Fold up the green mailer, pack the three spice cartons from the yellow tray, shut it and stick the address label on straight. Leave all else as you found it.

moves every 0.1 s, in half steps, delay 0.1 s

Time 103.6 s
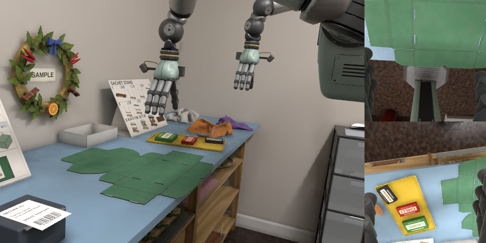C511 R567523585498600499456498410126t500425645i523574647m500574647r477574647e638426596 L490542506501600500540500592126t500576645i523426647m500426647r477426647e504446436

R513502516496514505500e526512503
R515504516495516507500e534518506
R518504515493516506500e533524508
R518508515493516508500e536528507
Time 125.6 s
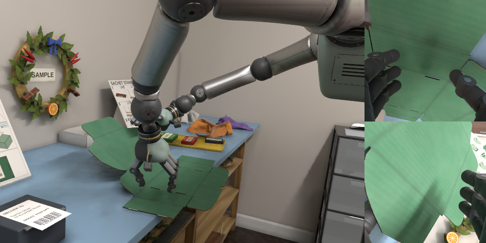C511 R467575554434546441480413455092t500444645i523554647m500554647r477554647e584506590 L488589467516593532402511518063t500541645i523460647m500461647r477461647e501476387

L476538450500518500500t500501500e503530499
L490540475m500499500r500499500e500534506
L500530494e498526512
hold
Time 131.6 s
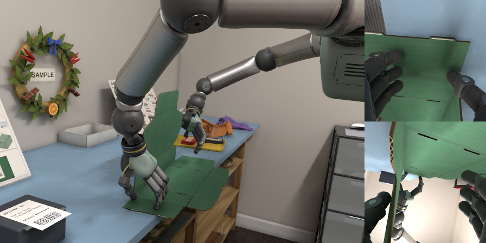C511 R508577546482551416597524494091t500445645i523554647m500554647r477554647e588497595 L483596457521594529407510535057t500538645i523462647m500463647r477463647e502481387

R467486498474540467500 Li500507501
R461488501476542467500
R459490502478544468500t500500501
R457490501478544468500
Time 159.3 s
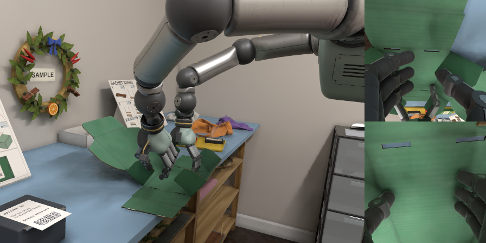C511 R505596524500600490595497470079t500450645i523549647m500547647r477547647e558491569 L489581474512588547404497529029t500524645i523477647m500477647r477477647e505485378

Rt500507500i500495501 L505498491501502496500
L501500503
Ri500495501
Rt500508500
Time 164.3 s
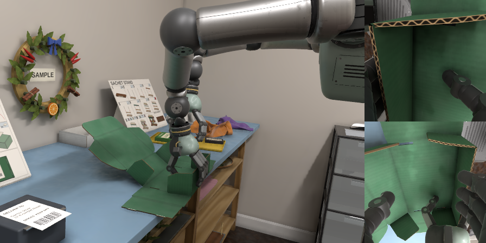C511 R508567533498597475594493468082t500449645i523550647m500549647r477549647e572477588 L513596494525597499408524530048t500532644i523466646m500466647r477466646e499489431

R510498548479508499500t500496500i500504500m500504500r500504500 Lt500516503
R508498548479508499500t500499500i500501500m500501500r500501500 Lt500517502i500502500
R507498550479508499500t500496500i500504500m500504500r500504500 Lt500517502r500503500
R505498549477510498500t500499500i500501500m500501500r500501500 Lt500518502m500502500
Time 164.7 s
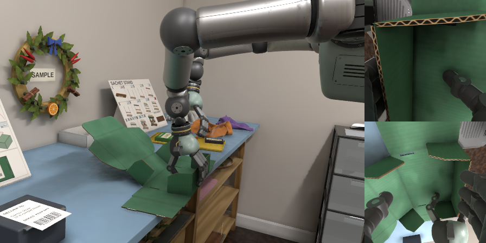C511 R510567544497592460592487464087t500447645i523552647m500552647r477552647e580479594 L513595494524597498407524529048t500532644i523467647m500467647r477467646e499489431

R496502539472518494500t500495500i500504500m500504500r500504500
R484506530468528488500t500498500i500501500m500501500r500501500 Lt500519502r500502500
R479512522465534485500t500495500i500504500m500504500r500504500 Lt500520502i500501500
R472512517464538482500t500499500i500501500m500501500r500501500 Lm500501500
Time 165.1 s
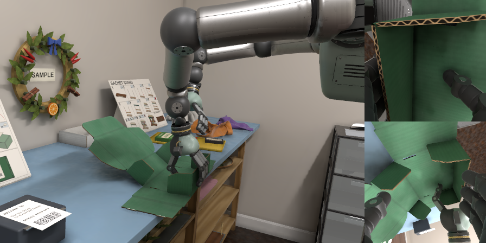C511 R508567552495581441584472454093t500444645i523555647m500555647r477555647e583485596 L513595494524597498407524529048t500533644i523467647m500467647r477467647e499489431

R471514515464540482500t500496500i500504500m500504500r500504500
R469514514462542482500t500499500i500501500m500501500r500501500
R472514513462540482500t500495500i500505500m500505500r500504500 Lt500521502
R474516512463538486500t500493500i500507500m500507500r500507500 Lr500501500
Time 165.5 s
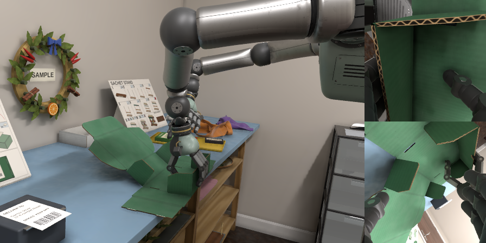C511 R502569555484563424562446443098t500441646i523557647m500557647r477557647e582495593 L513595494524597498407524529048t500533644i523467647m500467647r477467647e499489431

R478536502467532498500t500490499i500510499m500510499r500510499 Li500501500
R481556493471526510500t500490499i500510499m500510499r500510499 Li500501500
R483566487474522518500 Lt500521502i500501500
R484564486476520519500 Li500501500m500501499r500501499
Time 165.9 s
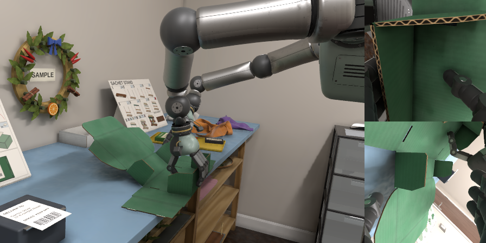C511 R497576556469546416550433445116t500433645i523567647m500566647r477566647e584505590 L513595494524597498407524529049t500533644i523467647m500467647r477466647e499489431

R488540476484508515500i500501500m500501500r500501500 Li500500499m500500499
R489514466490496509500 Li500500499
R487500461495490507500 Li500499500
R489500462497490503500 Li500500501m500501500
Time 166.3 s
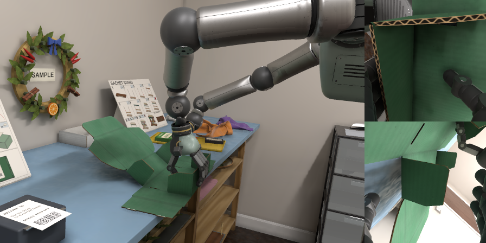C511 R494585550461529413555431452123t500429645i523570646m500570646r477570646e581516582 L513595494524597498407523529049t500533644i523466646m500466646r477466646e499489431

R494500476499494502500 Lt500522501
R499500491 Li500501500r500502500
hold
hold
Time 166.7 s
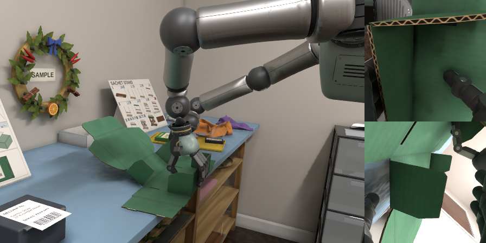C511 R493585546464528411558432455124t500428645i523570646m500570646r477570646e580516580 L514595494524597498407524529050t500533644i523466647m500466646r477466646e499489431

hold
R496502482500492500500 Lr500502500
R495500468502486501500
R500490470505490504500
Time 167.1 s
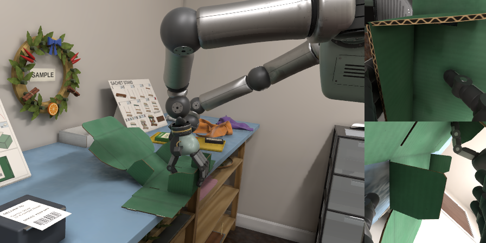C511 R493585543467528410560432457124t500428645i523570646m500570646r477570646e576515577 L514595494524597498407524529050t500534644i523466647m500466646r477466646e499489431

R514484484508498507500 Lt500521502m500502501
R524480494508496512500
R526480499508490514500
R522486500508482514500 Lm500502500
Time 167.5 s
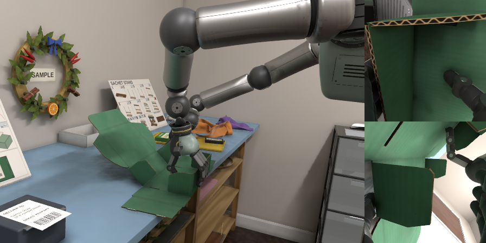C511 R496582540469531410566439456124t500428644i523570646m500570646r477570646e583514584 L514595494524597498407524529050t500534644i523465647m500466647r477466647e499489431

R519492501508478514500 Lr500503500
R519496501508476514500 Lm500502499
R520498503510474512500t500501501
R518498504513474511500
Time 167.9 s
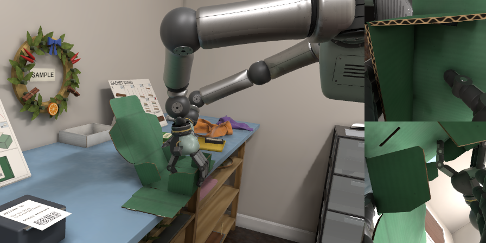C511 R501580541481534408578449465124t500428644i523570646m500570646r477570646e578507584 L514595494524597498407524529050t500534644i523465647m500466647r477466647e499489431

R516498504513474511500
R516500504514474509500
R516500504515476510500
R516500504516476508500t500502501
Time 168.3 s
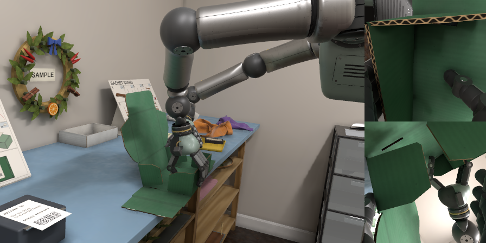C511 R505580542495542409588458476125t500427645i523570646m500570646r477570646e572501582 L514595494524597498407524529050t500534644i523465647m500466647r477466647e499489431

R516500504518476509500
R511500500521482508500t500503501 Lt500520502
R509502499523488507500
R507506498520492510500
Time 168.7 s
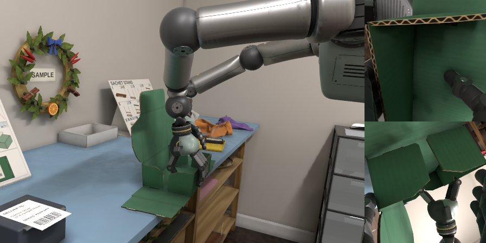C511 R508581543505555417593467485125t500427645i523570646m500570646r477570646e570493583 L513595494524597498407523530050t500534644i523465647m500466647r477466647e499489431

R506508496516498514500t500503501 Lm500502499r500503499
R504506491509510510500t500503501
R502502484506520502500
R498498482504526500500
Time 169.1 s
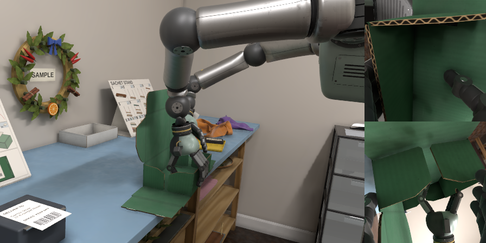C511 R509582542499563422595476479124t500429645i523570646m500570646r477570646e578493590 L514595494524597498407523529050t500534644i523466647m500466646r477466646e499489431

R496498482503524499500
R497504486503514499500
R498512489504504501500t500502500
R499518491503500503500i500499501 Lt500519502m500502500
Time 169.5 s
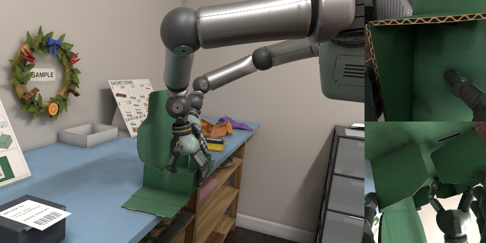C511 R508583540488564424591476465123t500429645i523571646m500570646r477570646e584495594 L514595494524597498407523529050t500534644i523466647m500466646r477466646e499489431

R501518492
R500512494i500499501 Lr500503500
Rt500499500
Rt500499500i500499500m500499501
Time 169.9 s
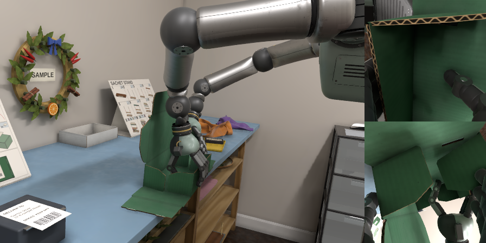C511 R508585539487564425591477465123t500430645i523570647m500571646r477570646e584497593 L513595494524597498407523529050t500534644i523466647m500466646r477466646e499489431

R500504496502500501500
Rt500499500i500499500m500498501
hold
Lm500502500
R500508496
R500512496t500502500i500499500m500497501r500497501
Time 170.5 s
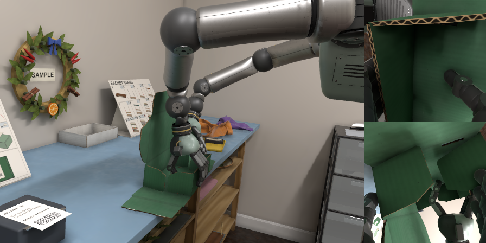C511 R508585539487564425591477465125t500429645i523569647m500571646r477570646e584497593 L513595494524597498407523529050t500534644i523466647m500466646r477466647e499489431

R499512497t500504500i500496500m500494501r500496501 Lt500518502
Rt500503501i500499500m500497501r500497501
Rt500507502i500497501m500495502r500496501
R501508498t500511502i500496501m500492502r500494501 Lm500500501r500501500
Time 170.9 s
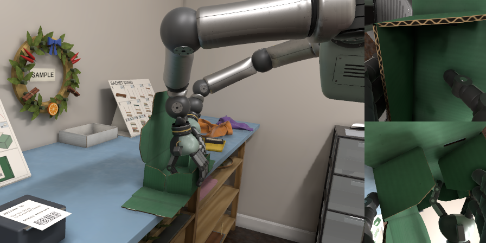C511 R508586539487564424591477465121t500432646i523567647m500570646r477567647e583497593 L513595494524597499407523529049t500533644i523466647m500467647r477467647e499489431

Rt500511502i500495501 Lm500500501
Lm500499500
Rt500509501i500497500m500491502r500497500
Lr500500499
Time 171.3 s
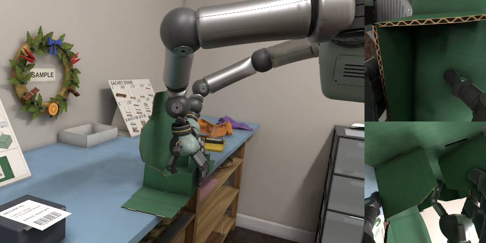C511 R507586539487564424591477465116t500436647i523563648m500570646r477562648e583497593 L513595494524597498407524529049t500533644i523466647m500466647r477467647e499489431

Rt500508501
Rt500506501
R504508495t500503500i500502499m500493502r500502499
R504512495t500501499i500503499m500494501r500503499 Lt500519501r500501500
Rt500500499 L501512498
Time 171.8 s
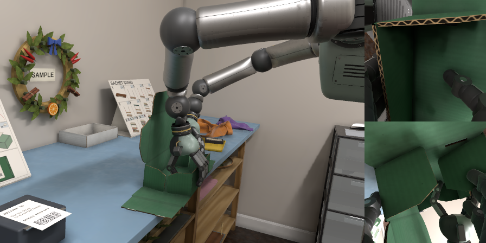C511 R507586539487564424591477465116t500435646i523561648m500570645r477560648e583497592 L513595495524597498407523529049t500533644i523466647m500466647r477466646e499489431

R503512497i500503500m500495502r500503500 L501496498
Rt500500501i500502500r500502500 L503472497r500500501
L512440492t500514500e492462486
Rr500501499 L516414487t500490499i500504499m500504499r500503500
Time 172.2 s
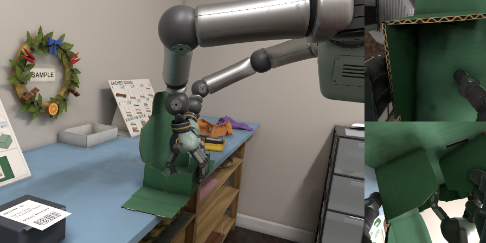C511 R507587539488564424591476465120t500435645i523565647m500572644r477563647e583497592 L514591494526597498408525529065t500549645i523466647m500466647r477466646e499488430

Rt500499500r500501500 L512408479500500500500t500474497i500509499m500509499r500508499
Rt500500499 L504420467506498502500t500498500i500501500m500501500r500501500e489446449
Rt500502500i500498500m500491502r500498500 L497452445521496512500t500502500r500498500e495464389
Rt500504500m500491502r500497500 L494484425537494520500t500505501i500497501m500497501r500497501e503494337
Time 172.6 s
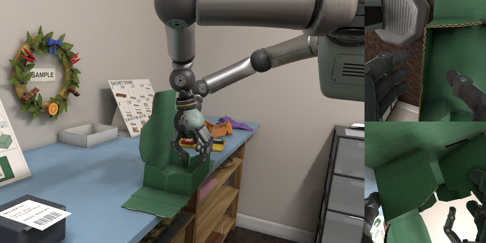C511 R507586539488564424591476465119t500434645i523564647m500571645r477564647e583497592 L515573487521598505406519530053t500541645i523470646m500469646r477469646e497475414

Rt500504501i500498500m500491502r500497500 L495494417545492523500t500496500m500499500r500499500
Rt500503500 L497494416545492523500t500494500i500501500m500501500r500501500
Rt500502500m500492503 L500496419545492523500
Rt500501500i500501500r500501500 L501502423544490519500t500495500i500502500m500502500r500502500
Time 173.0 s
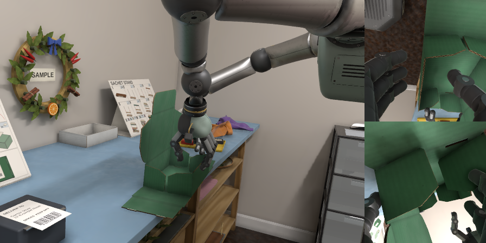C511 R507586539488564424591476465118t500435645i523562647m500571644r477561647e583497592 L514572470502592538404492526051t500538645i523469647m500469647r477469647e508479373

L502522426545488510500t500495500
L501538430547486505500t500495500i500502500m500502500r500502500
Rt500501500m500493502 L497544433549486501500t500498500m500501500r500501500
L495546432551484500500t500494498i500504499m500504499r500504499
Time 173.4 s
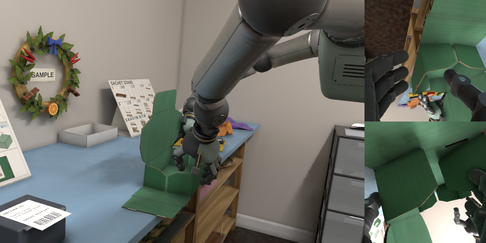C511 R507586539488564424591476465119t500435645i523563647m500571645r477562647e583497592 L514577457493577563403481513045t500533645i523470647m500470647r477470647e528483349

L495548432551484502500t500497500i500502500m500502500r500502500
Rt500501500 L499552434548482503500t500496499
L503564446544476503500t500501500r500499500
L506576455541470505500t500499500i500501500m500501500r500501500
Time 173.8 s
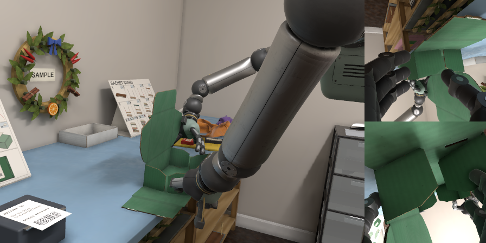C511 R507586539488564424591476465119t500434645i523563647m500571644r477562647e583497592 L513589442479547586403477489040t500530644i523472647m500472647r477472646e538489342

L508578462541468505500i500499500m500499500r500500501
L510576467537470505500i500499500r500500501
Rt500500501 L509566488525480503500r500499500e511616557
L503552510r500500499
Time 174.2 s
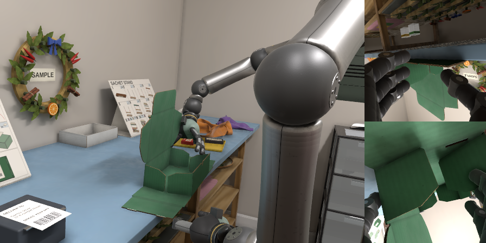C511 R507586539488564424591476465119t500434645i523563647m500571644r477562647e583497592 L514605435462524589408480466040t500529645i523472647m500472647r477472647e537514354

L488528532
Rt500501500 L480508542m500501500
L477494545
L479492544
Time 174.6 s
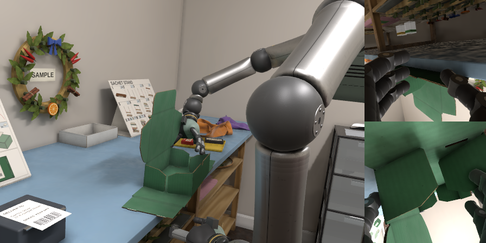C511 R507586539488564424591476465119t500434645i523563647m500571644r477562647e583497592 L511608441461523589409480465040t500529645i523472647m500472647r477472646e536519358

L488494527
hold
hold
hold
R504512500 L501476498
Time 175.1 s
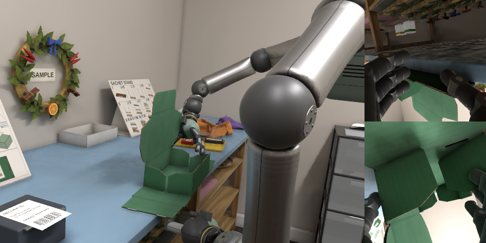C511 R507586539488564424591476465119t500434645i523563647m500571644r477562647e583497592 L509607446461523589409480465039t500529645i523472647m500472647r477472646e534519359

L501452498497502501500
L502442501494508500500i500501500
R504512500 L502442505492510499500
L505442510492512499500
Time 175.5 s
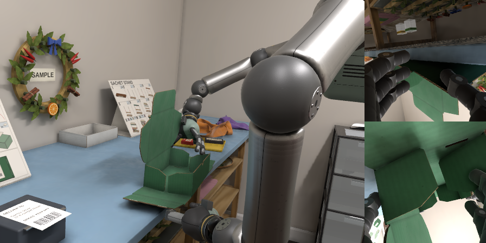C511 R507587539488564424591476465121t500434645i523563647m500573644r477562647e582497592 L508598446463526589407480468039t500529645i523472647m500473647r477472646e533507353

L508444514492512499500t500501501
L508444518492512499500
L511446523492512499500
L511448528492512499500
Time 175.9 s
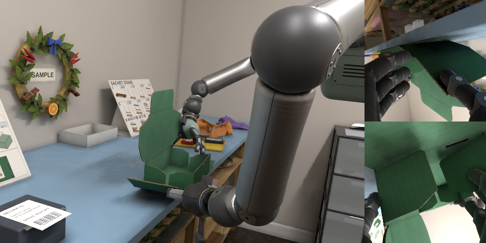C511 R507587539488564424591475465123t500434645i523563647m500575643r477562647e582497592 L510586449471533590405479477039t500529645i523472647m500473647r477472646e535495346

L512450532490512498500
L515456535488512498500
L515460540485512499500
L515464544480510501500
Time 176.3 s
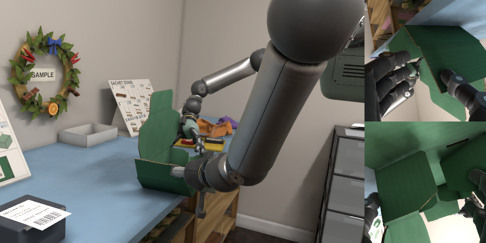C511 R507587539488564424591476465122t500434645i523563647m500573643r477562647e582497592 L512577456479540589403479487040t500530645i523473647m500473647r477472646e537488343

L517468547476510502500t500499499
L520472550474512501500
L520476550476512502500
L519482552476510502500
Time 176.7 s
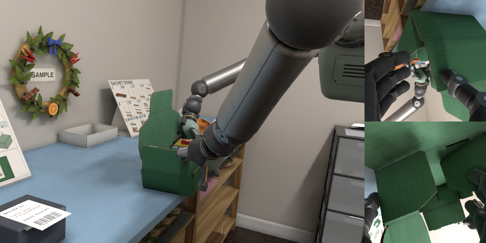C511 R507587539488564424591476465122t500433645i523563647m500573643r477562647e582497592 L515570466486555582403477498040t500530645i523473647m500473647r477472646e533486345

L519488552475508499500
L520492555475508499500
L515498546478508500500
L501502498500500500500
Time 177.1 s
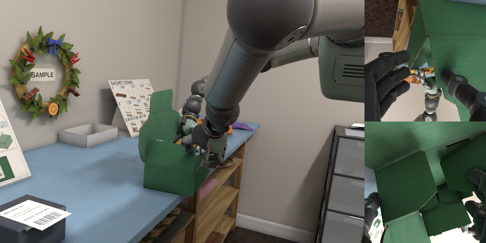C511 R507587539488564424591476465122t500434645i523563647m500573643r477562647e582497592 L519569477491569572403478509039t500530645i523473647m500473647r477472646e521488356

L485504448526492499500
L478516417539486499500
R508510496 L475524414540484500500
L474538422539484499500
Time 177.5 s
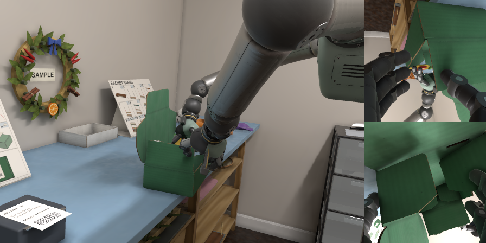C511 R507587539488564424591476465122t500433645i523563647m500573643r477562647e582497592 L516571466486556582402478498039t500529645i523473647m500473647r477472646e535486344

L475550431534484500500
L480560439527484502500e491534514
L485560449518484503500
L492538471509490504500
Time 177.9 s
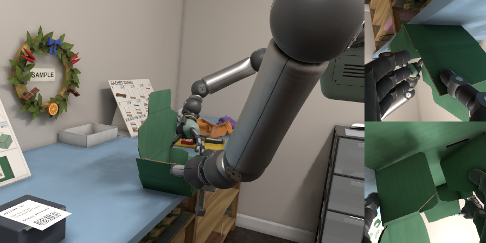C511 R507587539488564424591475465122t500433645i523563647m500573643r477562647e582497592 L511582452476536590404479482039t500529645i523473647m500473647r477472646e535493345

hold
L503500499
L502498501500498500500
hold
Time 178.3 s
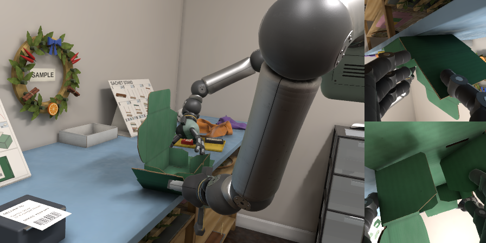C511 R507587539488564424591476465122t500433645i523563647m500573643r477562647e582497592 L510585449473533590405479479039t500529645i523473647m500473647r477472646e535495346

hold
L494494481
L488490459
L483488449
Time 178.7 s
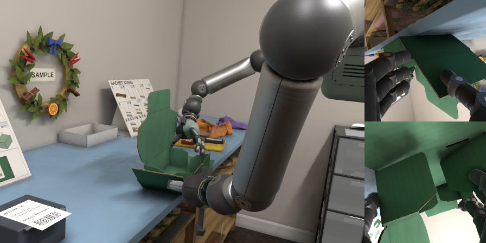C511 R507587539488564424591475465122t500433645i523563647m500573643r477562647e582497592 L509584446472533590405479478039t500529645i523473647m500473647r477472646e537492344

L484488451
L483488453
L482490457500498496500
L477494476502488473500
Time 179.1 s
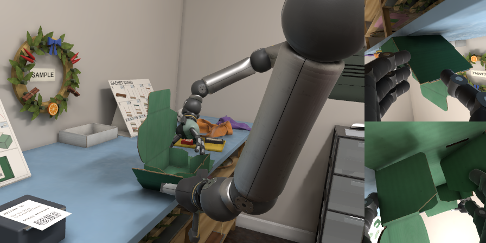C511 R507587539488564424591476465122t500433645i523563647m500573643r477562647e582497592 L506582437472533590405479478039t500529645i523473647m500473647r477472646e540488341

L473500498502480449500
L471504510500476438500
L470504512499476435500
L468504512500476432500
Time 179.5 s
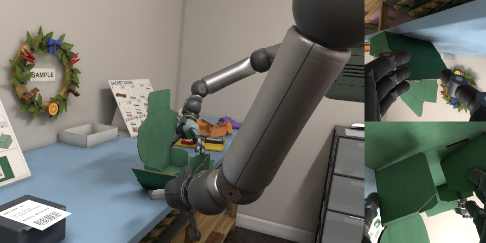C511 R507587539488564424591476465122t500433645i523563647m500573643r477562647e582497592 L499583434473541587406510466039t500529645i523473647m500473647r477472646e541485340

L469504510499478434500
L469504510499478435500
L469504510499478434500
L469504510500478432500
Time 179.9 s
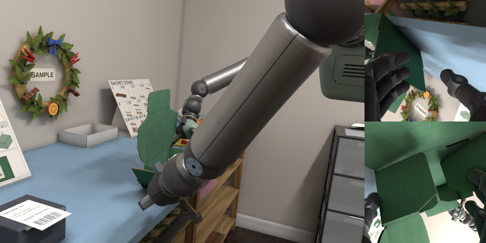C511 R507587539488564424591475465122t500433645i523563647m500573643r477562647e582497592 L491584436484553583434557451039t500529645i523473647m500473647r477472646e538485342

L467506509497478433500e462508528
L466506511497480433500
L469506514499480435500
L488512527500486455500
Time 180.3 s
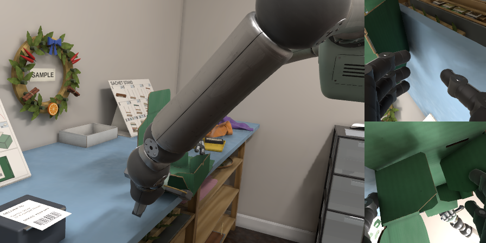C511 R507587539488564424591476465122t500433645i523563647m500573643r477562647e582497592 L484586438500557582479580444039t500529645i523473647m500473647r477472646e530488348

L504514542498492476500t500501500i500499500m500499500
L511506538500496489500
L510494529i500498500m500498500r500499500
L509490522502500501500i500499500m500499500
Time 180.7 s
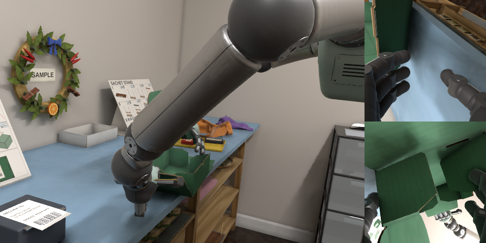C511 R507587539488564424591475465123t500433645i523563647m500573643r477562647e582497592 L484588445505557582497582443040t500530645i523472647m500472647r477472646e526490352

L509492521
L506496513
L504496506
hold
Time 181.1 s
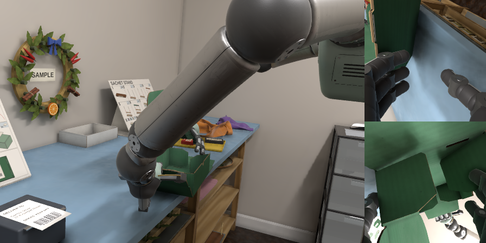C511 R507587539488564424591476465123t500433645i523563647m500573643r477562647e582497592 L485587449505556583497583444041t500530645i523471647m500471647r477471646e526491352

L502498501
L502496505t500503500i500498500m500498500r500498500
L504488518503504503500i500497500m500497500r500497500
L505478532507508505500i500498500m500498500r500498500
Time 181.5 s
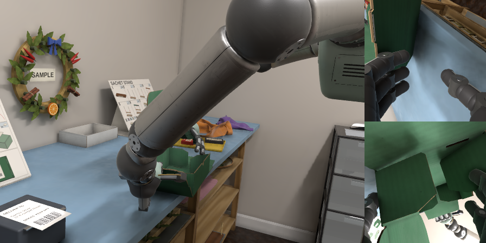C511 R507587539488564424591476465123t500433645i523563647m500573643r477562647e582497592 L485586450505556583496583444043t500531645i523471647m500471647r477471646e525491353

L505474538507510505500t500505500i500495500m500496500r500496500
L504474540504510506500t500502500i500498500m500498500r500498500
L504474540502510507500t500505500i500494500m500495500r500495500
Rt500504501m500490504 L507476543500510506500t500502500i500497500m500498500r500498500
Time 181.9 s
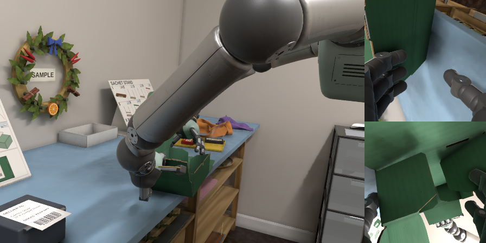C511 R507587539488564424591476465123t500433645i523563647m500573643r477562647e582497592 L485581458509553584489585448049t500534644i523468647m500467647r477467646e523491355

Rt500507502i500498500m500488504r500498500 L510478548495508507500t500505500i500493500m500495500r500495500e476492523
Rt500512502i500495500m500486504r500495500 L512480554492504505500i500493500
Rt500519503i500492501m500482505r500492501 L512484558490502505500m500497500
Rt500522502i500491501m500480505r500491501 L514490559488500504500i500495500
